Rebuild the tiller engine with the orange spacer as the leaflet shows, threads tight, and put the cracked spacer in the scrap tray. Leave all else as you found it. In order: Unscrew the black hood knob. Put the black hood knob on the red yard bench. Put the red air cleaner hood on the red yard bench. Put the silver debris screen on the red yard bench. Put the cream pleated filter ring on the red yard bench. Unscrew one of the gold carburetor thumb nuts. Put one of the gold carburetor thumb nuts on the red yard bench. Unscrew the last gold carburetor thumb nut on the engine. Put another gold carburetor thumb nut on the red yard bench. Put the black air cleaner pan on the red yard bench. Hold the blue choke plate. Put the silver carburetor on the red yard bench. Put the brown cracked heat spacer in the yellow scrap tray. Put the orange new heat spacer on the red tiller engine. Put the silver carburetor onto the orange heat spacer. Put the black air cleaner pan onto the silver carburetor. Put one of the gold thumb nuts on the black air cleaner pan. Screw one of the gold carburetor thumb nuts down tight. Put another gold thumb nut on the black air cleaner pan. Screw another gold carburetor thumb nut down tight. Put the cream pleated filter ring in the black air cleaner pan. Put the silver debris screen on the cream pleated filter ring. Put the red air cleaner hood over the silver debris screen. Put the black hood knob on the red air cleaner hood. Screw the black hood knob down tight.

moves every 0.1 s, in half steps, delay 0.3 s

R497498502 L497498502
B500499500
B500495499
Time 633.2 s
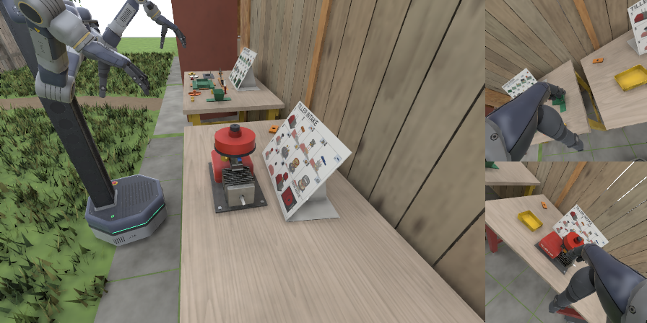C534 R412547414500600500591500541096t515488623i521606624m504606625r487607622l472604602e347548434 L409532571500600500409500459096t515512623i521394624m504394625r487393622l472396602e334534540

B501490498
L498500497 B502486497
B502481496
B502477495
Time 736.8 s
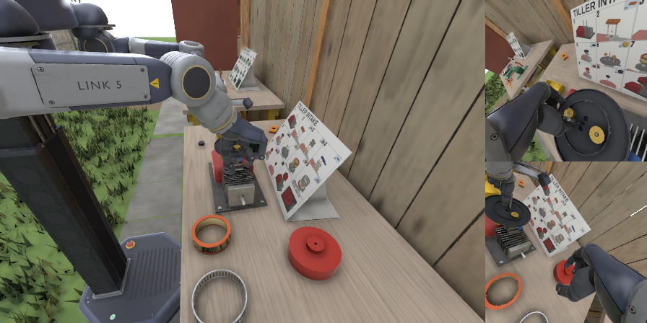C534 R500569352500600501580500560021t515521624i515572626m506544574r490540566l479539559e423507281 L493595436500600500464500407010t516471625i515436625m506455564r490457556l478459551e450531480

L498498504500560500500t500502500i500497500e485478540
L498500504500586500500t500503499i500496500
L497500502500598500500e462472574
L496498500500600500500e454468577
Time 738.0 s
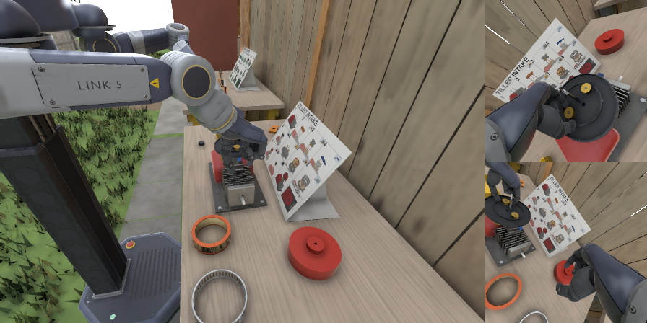C534 R500568352500600500580500560021t515521624i515572626m506544574r490540566l479539559e423507281 L492595436499600501404499528016t515475624i515432625m506457571r490459562l479461556e432517509

L498498501499490498500t500493498i501510497m500500498r500500498l500500498e499512503
L497498502499458498500t501487496i502516496m500500497r500500497l501500497
L497498502500440500500t502486495i503517495m500500497r500500497
L498498501500428500500t502486496i503518495m500500497r500500497l501499497
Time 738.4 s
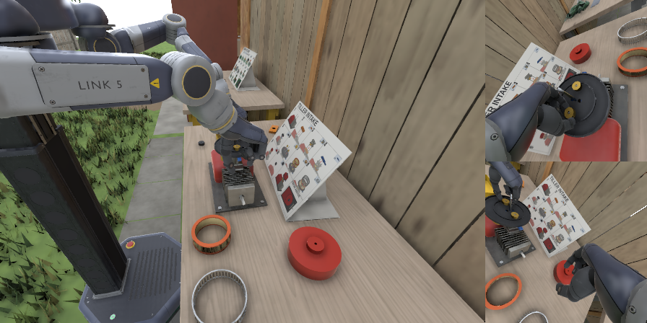C534 R500569352500600501580500560021t515521624i515572626m506544574r490540566l479539559e423507281 L492595436499600501420499560011t515471625i515434625m506457574r490459566l479461559e430511510

L498498501501420497500m500500497r500500497e534534471
L498498501502406499500m500500497l500500498e552532445
L500498500500392500500t502486496i502515495m500500497r500499497l500500498e564528426
L500498500500384500500t501487496i501513495m500500497l500500498
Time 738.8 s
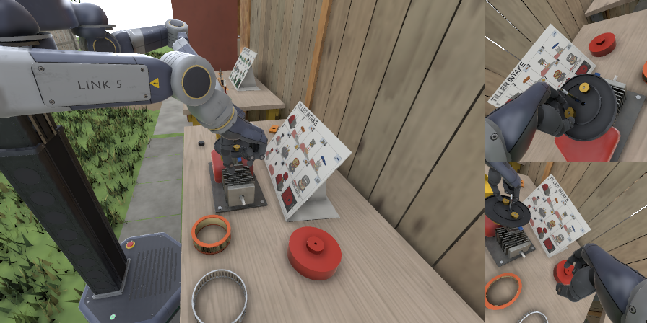C534 R500569352500600501580500560021t515521624i515572626m506544574r490540566l479539559e423507281 L492595436499600500403499523008t515469624i516436625m507457570r490459562l479461556e432517509

L500498500502382499500t501489497i501511497e556536407
L498498501503396501500t501494499i500504499m499500500
L498498501503416501500t501499500i500499500m500500502r500501501l500500501e529522431
L498498501500468500500t502501500i501498500
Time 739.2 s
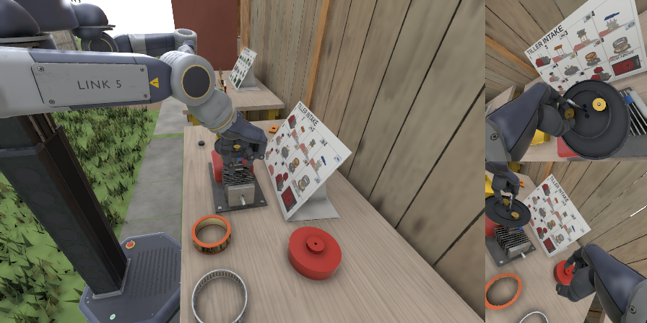C534 R500568352500600500580500560021t515521624i515572626m506544574r490540566l479539559e423507281 L493594436500600499415499447009t514471624i516438625m507456566r490459559l479460553e444524495

L498498501500530500500t502502500i501497500
L498498504500576500500t501503500i500496500e476476556
L497500502500604500500t501503500
L497500502500616500500i500498500e448466588
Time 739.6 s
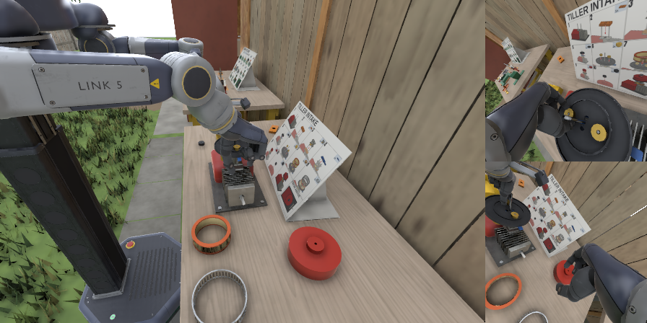C534 R500569352500600501580500560021t515521624i515572626m506544574r490540566l479539559e423507281 L493594436500600500456500410011t514472624i516436625m507457567r490459559l478460553e450528482

L496500500500618500500
L496498500500610500500i500499500m500500503r500500502l500500502e437466576
L496498500500600500500i499499500m500500505r500501503l500500503
L496498500498590501500t500494500i499504500m500500506r500500506l501501505e465448530
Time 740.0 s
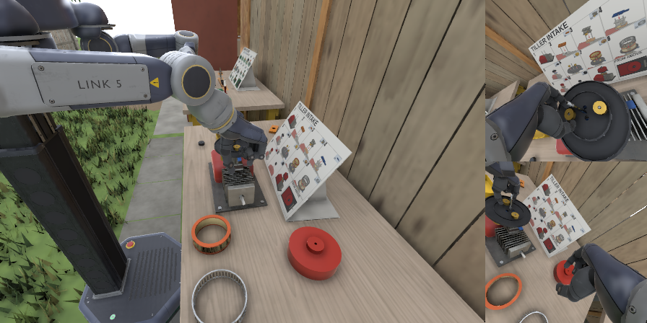C534 R500569352500600501580500560021t515521624i515572626m506544574r490540566l479539559e423507281 L493595436500600500408500460017t515476624i516432625m507456567r490460559l478460554e442522497

L498498501497572499500i499504500e484442505
L501496502497556499500i500499500e493452497
L501496502499542498500t500498499i501504499e500474493
L501496502499508498500t500493498i501510498m500500498r500500498l500499499e506464484
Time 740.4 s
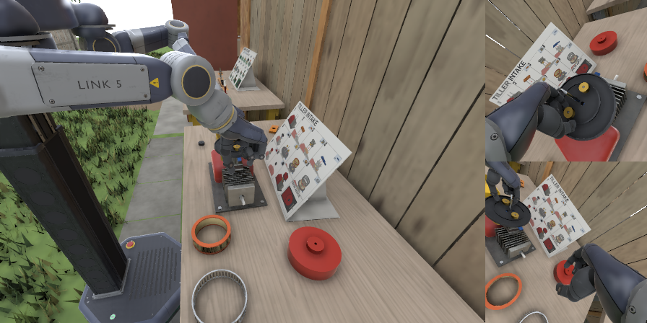C534 R500569352500600501580500560021t515521624i515572626m506544574r490540566l479539559e423507281 L492595436499600501407498535016t515475624i515431625m507457572r490460563l479461557e431514509

L498500501497474499500t501486496i502517496m500500497r500500497l500500497e514466474
L497500499500458500500t501485495i502517495m500500497l501500497
L496500500500444500500t501484495m500500497r500500497l501500497
L498498501499428498500t502484495m500500497r500500497e521538489
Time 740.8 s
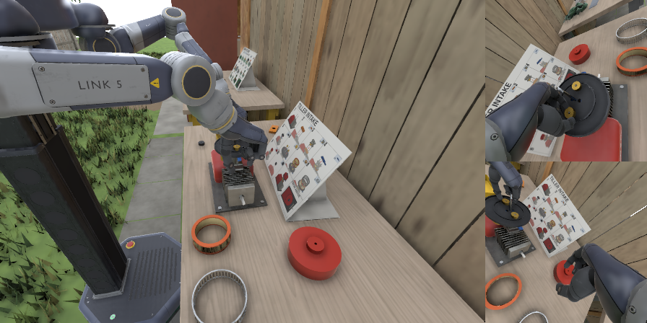C534 R500569352500600501580500560021t515521624i515572626m506544574r490540566l479539559e423507281 L493594436500600501419500559009t516470624i515435625m507457573r490460565l479461559e431504507

L498498501499418498500m500500497r500500497l500500498
L498498501500406500500m500500497r500500497l500500498e549532450
L501498502500392500500e559528426
L501498502500382500500m500500497r499499498l500499498
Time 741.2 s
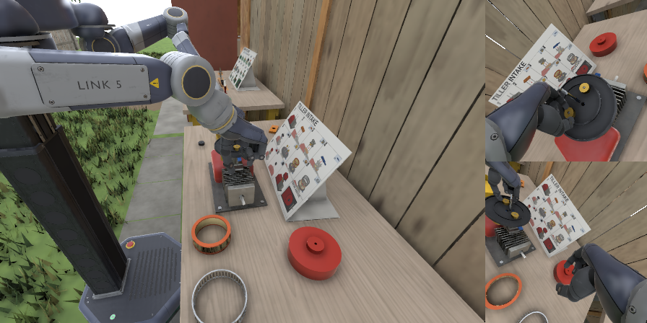C534 R500569352500600501580500560021t515521624i515572626m506544574r490540566l479539559e423507281 L492595436500600500402500521008t514469624i515436625m507456569r490460561l479461555e434507504

L501498502502382499500e555540408
L499498503503396501500
L499498503501416502500t504483495i502513496m500499498r500499499l500499499e527526435
L499498503500448500500
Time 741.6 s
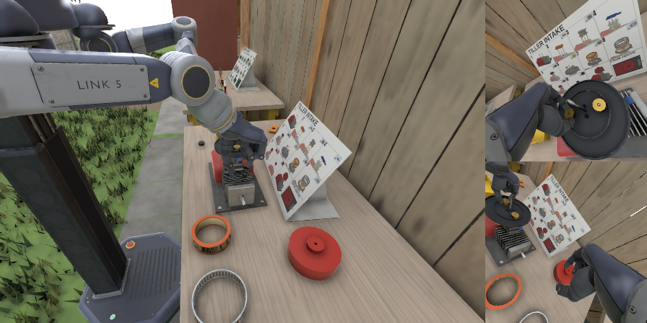C534 R500569352500600501580500560021t515521624i515572626m506544574r490540566l479539559e423507281 L492594436500600499416500446008t514470624i515437625m507456566r490460558l479460553e445514491

hold
L499498503500496500500r500499499l500499499
hold
Lt504487496i502511496
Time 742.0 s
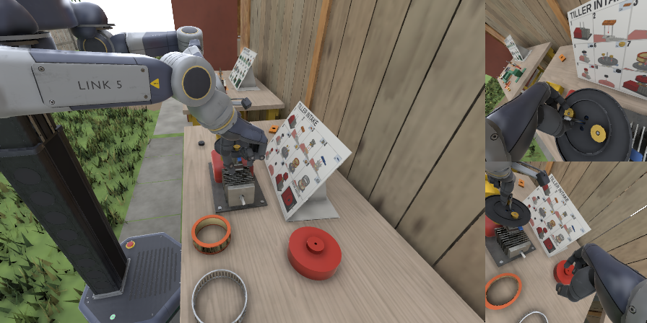C534 R500569352500600501580500560021t515521624i515572626m506544574r490540566l479539559e424507281 L492594436500600500463500407009t513470624i515437625m507456563r490459557l478459551e451520478

L499500503500502500500t502494499i501505499
L499500503498508501500t500501500i500499500r500501501l500501501
L499498503498528501500t500502500i500498500
L499498503500552500500t500502500i500497500e487480532
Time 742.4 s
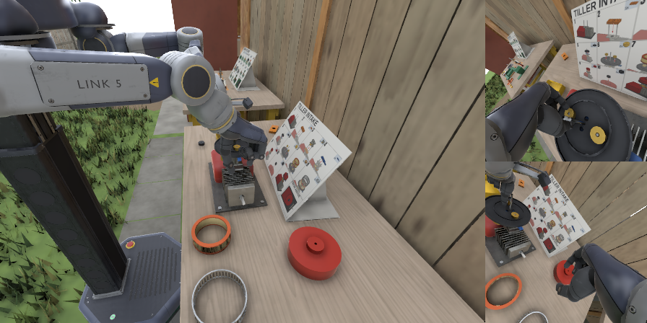C534 R500569352500600501580500560021t515521624i515572626m506544574r490540566l479539559e424507281 L492594436500600501465501407009t514470624i515437625m507455563r490458556l478458551e452520478

L498500501500580500500t500503500i500496500
L497500502500604500500i500497500e460464578
L495500503498616501500e449462583
L496498500498618501500
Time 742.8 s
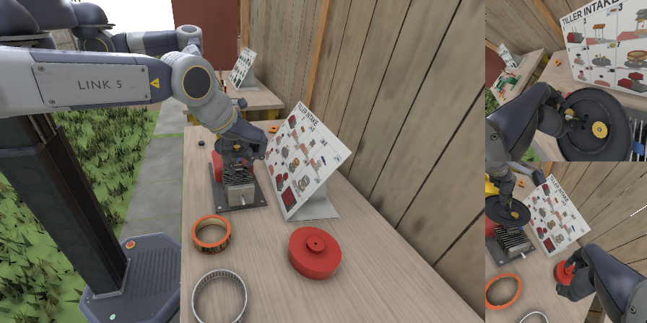C534 R500569352500600501580500560021t515521624i515572626m506544574r490540566l479539559e424507281 L493594436500600500445500416013t514473624i515435625m507455563r490459557l478459552e450518482

L496498500500606500500m500501505r500500502l501501503e443472570
L496500500500592500500t501500500i500499500m500502507r500501506
L497500499498584501500t501496500i500502500m499501510r500501509l501502507e467462526
L498498501497568499500t501495500i500503500
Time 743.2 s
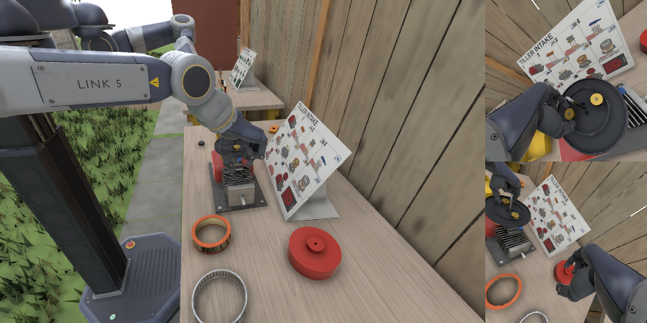C534 R500568352500600501580500560021t515521624i515572626m506544574r490540566l479539559e423507281 L493595436499600500401499484017t514475624i515432625m507455563r490459557l478459552e440511499

L498496501497550499500t500495500r500500503l500500504
L501496502497542499500t500501500i499500500m500499501
L500496500499524498500t500497499i500504499m500499500r500500499l500499500
L498498501499492498500t501490497i501511497m500500497r500500497l501500497e501508502
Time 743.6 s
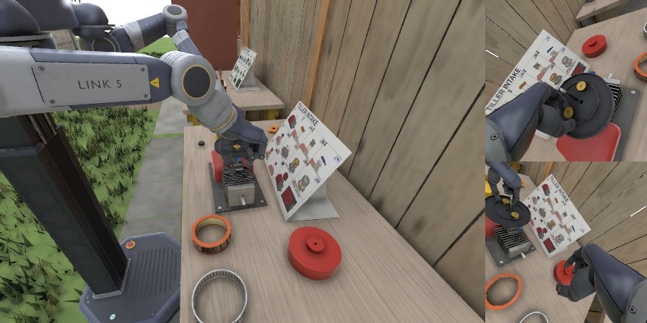C534 R500569352500600501580500560021t515521624i515572626m506544574r490540566l479539559e423507281 L492595436499600501411499545012t515472624i515433625m506457573r490460566l479461558e433503505

L496500500500468500500t502483495i503516495l501500497e502522506
L497500499500458500500m500500497r500500497e501544513
L497500499500440500500i502515496m500500497r500500497l500500498e508562509
L498498501499420498500m500500497r500500497l500500498
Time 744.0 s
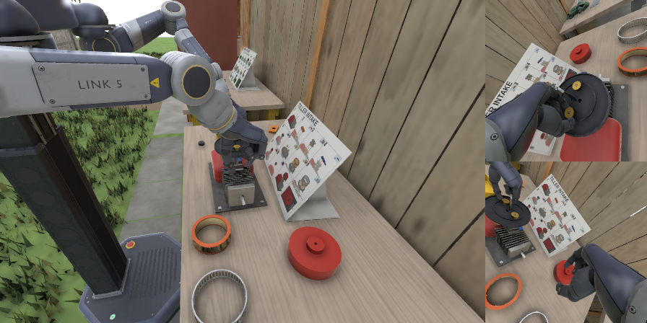C534 R500569352500600501580500560021t515521624i515572626m506544574r490540566l479539559e423507281 L493594436500600500418500557009t515470624i515435625m506457573r490460565l479461559e432502505

L500498500499406498500m500500497r500500497l500499498e543544460
L500498500500392500500m500500497r500500497l501499498
L500498500502384499500e567534412
L500500500502382499500t504484495i502513496m500500497r500499498l500499498e561528406
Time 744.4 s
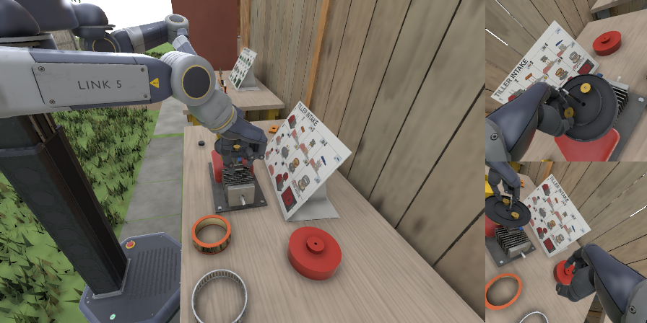C534 R500569352500600501580500560021t515521624i515572626m506544574r490540566l479539559e423507281 L492595436500600500401500516008t514469624i516436625m506457569r490460561l479461555e434513506

L501498502503388501500t503490498i501507498m500500499l500500499e552522407
L499498503503406501500t501498500i500501500m500500501r500500501l500500501e536520422
L498498501503442501500t501501500i500498500
L498498501500504500500t502501500i500497500
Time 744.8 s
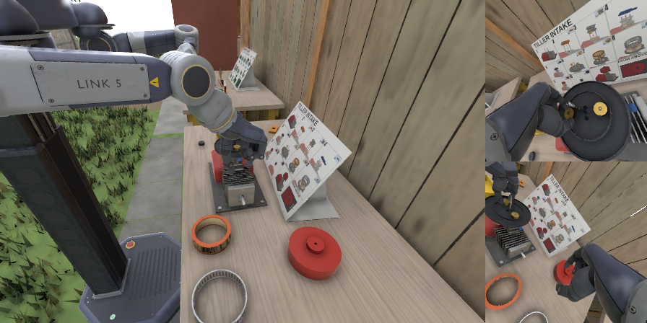C534 R500569352500600501580500560021t515521624i515572626m506544574r490540566l479539559e424507281 L492595436500600499422500437008t513470624i516438625m506457565r491460558l479459553e446520490

L499500503500560500500t502502500i500497500e484478539
L496498505500596500500
L495498503500612500500e453464585
L497500502500618500500t499500499e442464587
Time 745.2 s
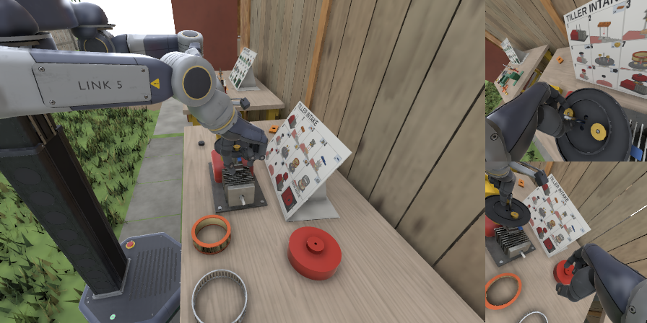C534 R500569352500600501580500560021t515521624i515572626m506544574r490540566l479539559e424507281 L493594436500600500452500412012t513472624i516435625m506457566r491460559l479459554e450523482

L496500500500616500500
L496498500500604500500t500501500i499499500m500500504r500500502l500500502e445470562
L496500500500594500500t501500501m500500508r499500506l500502506e461452532
L498498501498578501500t501497501i499503501r499500506e478442507
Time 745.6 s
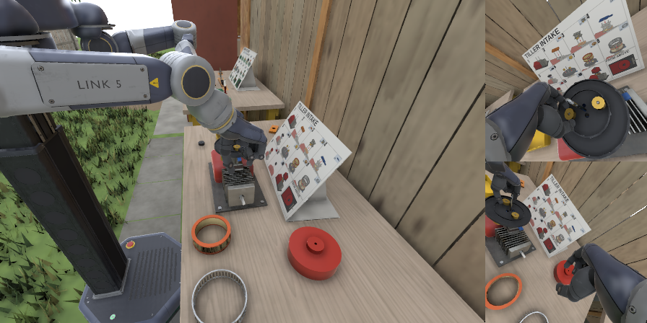C534 R500569352500600501580500560021t515521624i515572626m506544574r490540566l479539559e423507281 L493595436500600500404500473014t514474624i516433625m506457566r491460559l479459554e441515498

L498496501497558499500t501496500i500499500e492444488
L501496502499544498500t500498500i500501500
L501498502499530498500t501495498i501506498m500500499r500500499l501499499
L499498503499498498500t501487497i502514497m500500497r500500497l501500497e501504502
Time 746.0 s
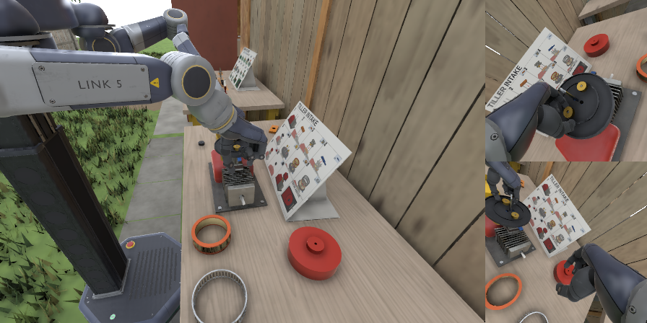C534 R500569352500600501580500560021t515521624i515572626m506544574r490540566l479539559e423507281 L492595436499600501409499542014t514474624i515432626m507457573r490460565l479461559e432505506

L497498502498472501500t501483495i502517495m500500497l501500497e506494491
L497498499500460500500m500500497r500500497l501500497
L497500499500446500500t502485496i502516495m500500497r500500497
L498498501499430498500m500500497l500500498e519538493
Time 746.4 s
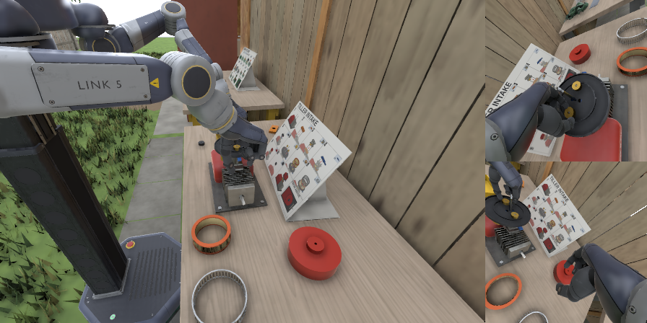C534 R500568352500600501580500560021t515521624i515572626m506544574r490540566l479539559e423507281 L493595436500600501419500558009t515469624i516435625m507457573r490460564l479461558e432501505

L498498501499420498500t503485495m500500497r500499497l500500498
L500498500500406500500e549532450
L500498500500390500500t503484495m500500497r500499497l500499498e562528422
L500498500502382499500
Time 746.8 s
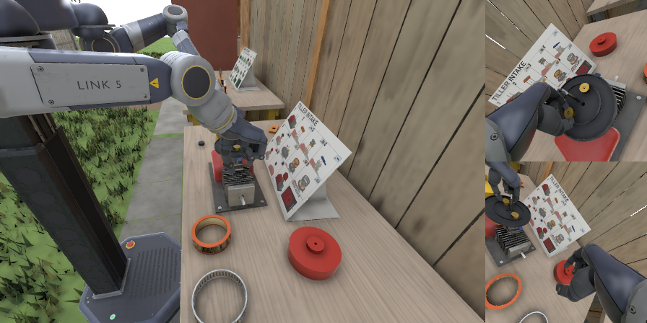C534 R500569352500600501580500560021t515521624i515572626m506544574r490540566l479539559e423507281 L492594436500600500402500521008t514469624i515436625m507456569r490460561l479461555e434505504

L501498502502382499500i502513496m500500497r500499498l500499498e552538412
L499498503500396500500
L499498503500416500500e527528438
L499500503501450502500t505484495m500499499r500498499l500499499
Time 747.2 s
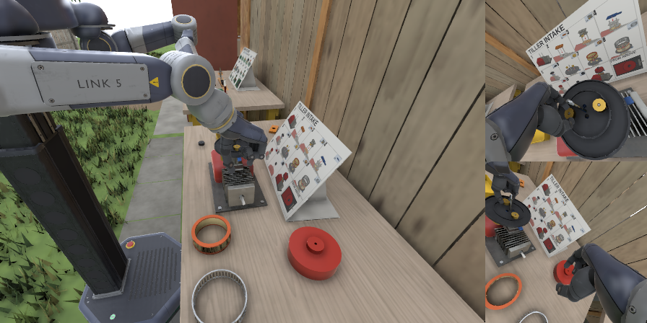C534 R500568352500600500580500560021t515521624i515572626m506544574r490540566l479539559e423507281 L492594436500600499416500446008t514470624i515438625m507456565r490459558l478460553e446513490

L499498503501480502500
hold
Lt506484495i502512496
Lt504486496i501510497
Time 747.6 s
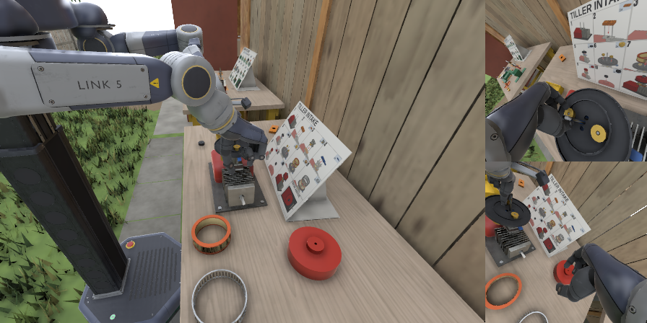C534 R500569352500600501580500560021t515521624i515572626m506544574r490540566l479539559e424507281 L492594436500600500462500407008t513470624i516437625m507456563r490458556l478459551e452519478

L499498503500504500500t501494499i500504499
L499498503500508500500t499500500i500499500
L499500503500528500500t499502500i500498500
L499500503500552500500t500503500i500497500e487480532
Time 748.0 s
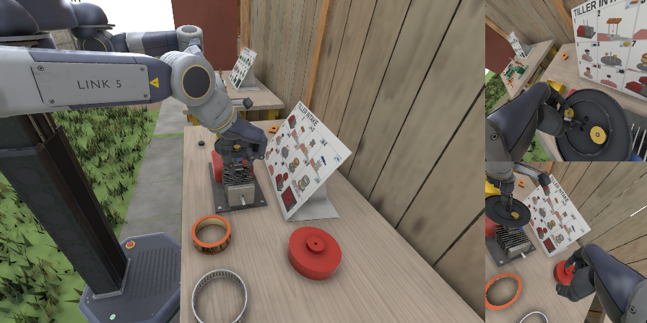C534 R500569352500600501580500560021t515521624i515572626m506544574r490540566l479539559e423507281 L492594436500600500465500406009t514470624i516437625m507455563r490457556l478458551e452519477

L499500503498580501500t500503500i500497500
L497500502498604501500e460464578
L497498502500616500500t500501499e448460586
L494498502500618500500m500500501r500501501l500500501e440466584
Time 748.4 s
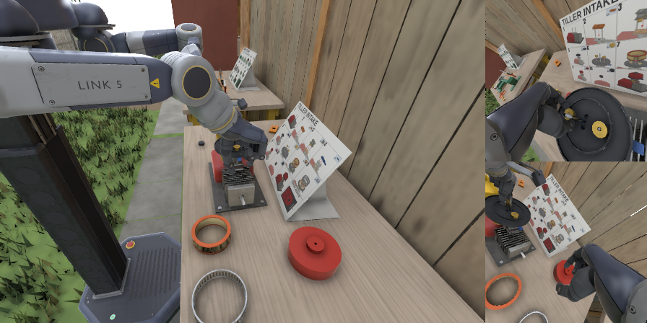C534 R500569352500600501580500560021t515521624i515572626m506544574r490540566l479539559e423507281 L493594436500600501445501416014t513474624i515435625m507455563r490457556l478458551e450517481

L494500499498606501500t501500500i500499500m500501505r500502504l500501504
L494500499498592501500m500502507l500501503e455470545
L496498500498582501500t502498500i500502500m499501510r500502509l501502507
L498498501497566499500t501496500i500504500
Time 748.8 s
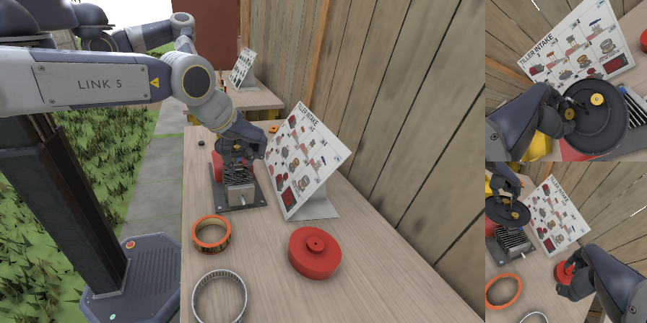C534 R500569352500600501580500560021t515521624i515572626m506544574r490540566l479539559e423507281 L493594436500600501401500484017t513475624i515433625m507455563r490457556l478458551e440509498

L500498500497550499500t501496500e492466495
L498498501497542499500t500496500i500499500m500499501
L498498501499528498500t500501500i500501500
L498498501499498498500t500497499i500506498m500500499r500500499e501508502
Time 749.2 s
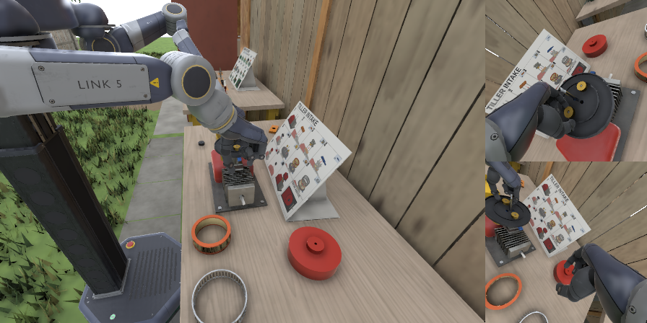C534 R500569352500600501580500560021t515521624i515572626m506544574r490540566l479539559e423507281 L492595436499600501410499544014t515474624i515433625m506457573r490460565l478461558e433502504

L498498501500472500500t501491498i502512497m500500497r500500497l500500498e502512503
L497500499500462500500t501488497i502514496m500500497l501500497e502532511
L496500500500446500500t501492498i501510498m500500497r500500497e504560517
L496498500500424500500t502491497i501510497m500500497r500500497l501499497
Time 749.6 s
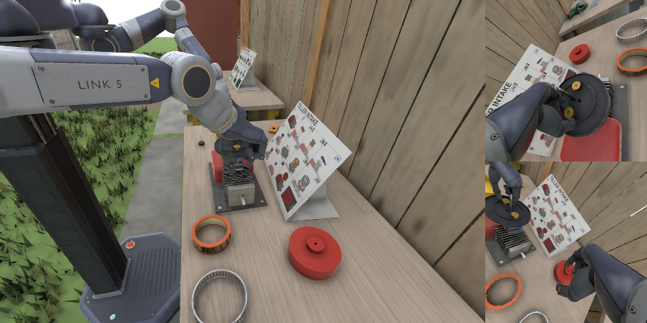C534 R500569352500600501580500560021t515521624i515572626m506544574r490540566l479539559e423507281 L493594436500600500419500558011t515471624i515434625m506457574r490460566l479461559e432500504

L498498501499410498500t503489497i502513496m500500497r500500497e537546469
L500498500501398497500t503487496i502515495m500500497r500500497l500500498
L500498500502388499500t503486496m500500497r500500497l500500498e563532421
L500498500500382500500t503485496m500500497l500500498
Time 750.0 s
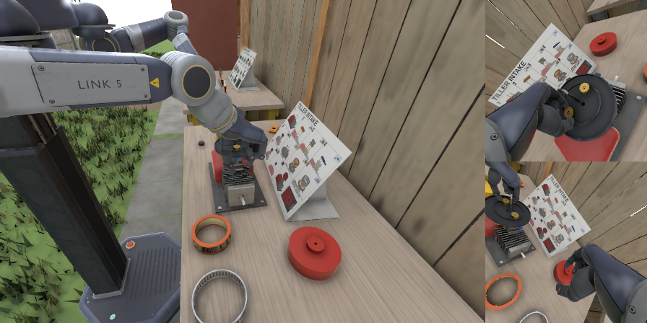C534 R500569352500600501580500560021t515521624i515572626m506544574r490540566l479539559e423507281 L492595436499600500402499520008t514469623i516436625m506457570r491460562l479461556e434510506

L498498501503384501500t502488497i501510497e554526403
L498498501503400501500t501495499i500503499m500500501r500500501l500500501e540512415
L498498501503428501500t501500500i500499500m500500502
L498498501501486502500t501501500i500497500
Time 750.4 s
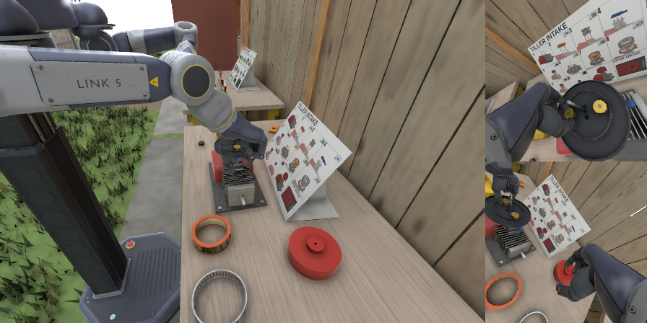C534 R500568352500600500580500560021t515521624i515572626m506544574r490540566l479539559e423507281 L493595436500600499419500442009t514471624i516438624m506456566r491460559l479460553e445518491

L498498504500546500500t502502500e488480529
L498498504500588500500i500498500
L497498502500608500500i500499500e458466579
L496500500500616500500e447466584
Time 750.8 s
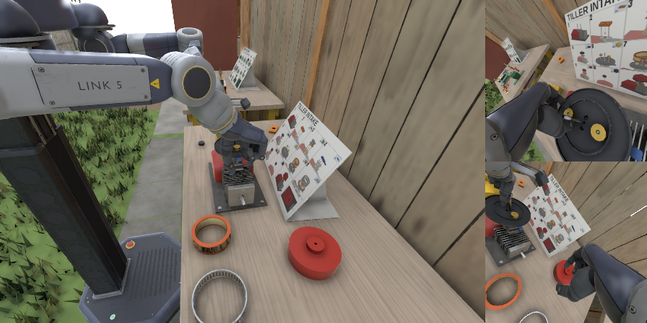C534 R500569351500600501580500560021t515521624i515572626m506544574r490540566l479539559e423507281 L493594436500600500454500411011t513472624i515436625m506457567r491460559l479460554e451521480

L496500500500618500500
L496500500500606500500e444472565
L497498502500590500500t500501500i500498500m500500502r500500503l500500502
L496498500498580501500t501496501i500502501m500500507r499500507l500501506
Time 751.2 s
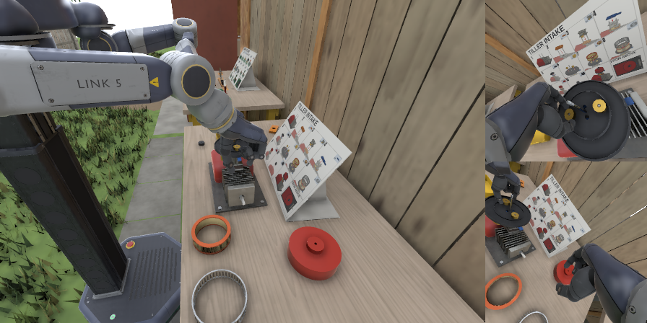C534 R500568352500600501580500560021t515521624i515572626m506544574r490540566l479539559e423507281 L493594436500600500406500466014t515474624i516434625m506456567r491460560l479460554e442513496

L497498502498564501500i500502501e483458506
L499498503499550498500t501496500i500503500
L500498500499542498500r500499500
L498498501499516498500t501493498i501508498m500500498r500499498l500500498
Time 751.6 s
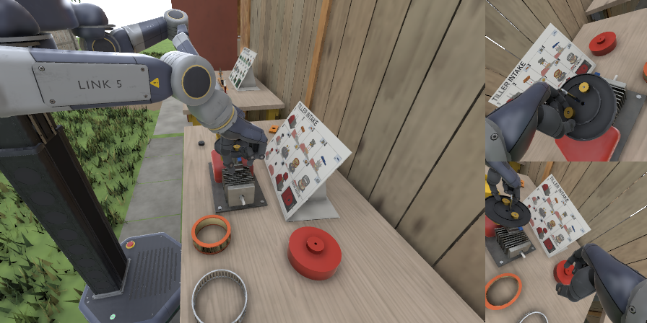C534 R500569352500600501580500560021t515521624i515572626m506544574r490540566l479539559e423507281 L492595436499600501407499536014t515474624i515433625m506457570r490461563l479461557e433507506

L498498501499482498500t501486496i502513496m500500497r500500497l501500497
L496498500500464500500t500484495i502515495m500500497r500500497
L497498499500452500500t500484495i502516495m500500497r500500497l501499497e512514492
L498498501500436500500t502485495m500500497r500500497
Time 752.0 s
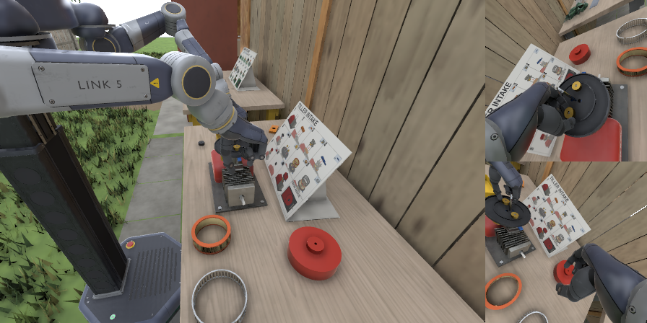C534 R500569352500600501580500560021t515521624i515572626m506544574r490540566l479539559e423507281 L493595436500600501420500560010t516470624i515435625m506457573r490460565l478461559e432502506

L498498501499422498500m500500497r500500497l501499498e527536483
L498498501499412498500t503484495m500500497r500500497l500500498
L501498502500396500500e554530439
L501498502500386500500t503484495m500500497r500499497l500500498e562530415
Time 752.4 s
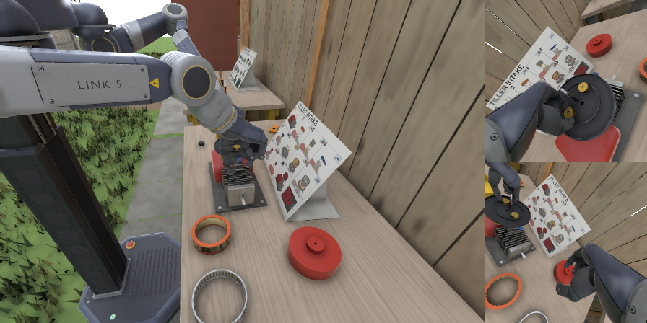C534 R500569352500600501580500560021t515521624i515572626m506544574r490540566l479539559e423507281 L492595436499600501404499527008t514469624i516436625m507456569r490460561l479460555e434505504

L501498502502382499500e555532412
L499498503502390499500
L499498503500406500500t505482495i502512496m500499498r500499499l500499499e530530436
L499498503501434502500
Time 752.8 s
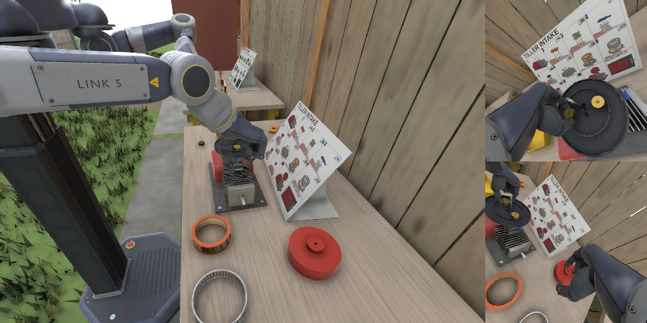C534 R500568352500600500580500560021t515521624i515572626m506544574r490540566l479539559e423507281 L492595436500600499411500454008t514470624i516437625m507456566r490460558l479460553e444512492

L499498503501468502500
Lt505483495i501512496r499499499l500499499
L499498503
hold
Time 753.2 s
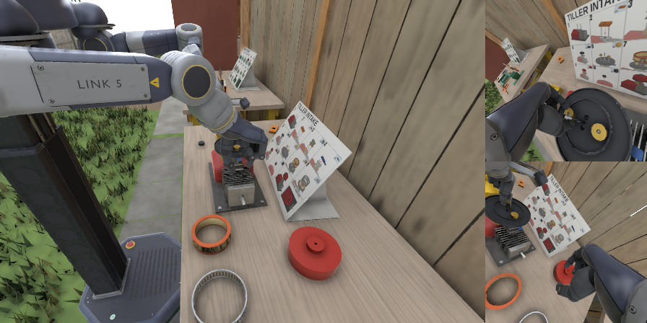C534 R500568352500600501580500560021t515521624i515572626m506544574r490540566l479539559e424507281 L492595436500600500461500408009t513470624i516438625m507455563r490458557l478459551e451518478

L499498503500502500500t503491497i501507498
L499498503500504500500t500499500i501501500
L499496503500518500500t500501500i501499500
L499496503500542500500t500502500i500497500
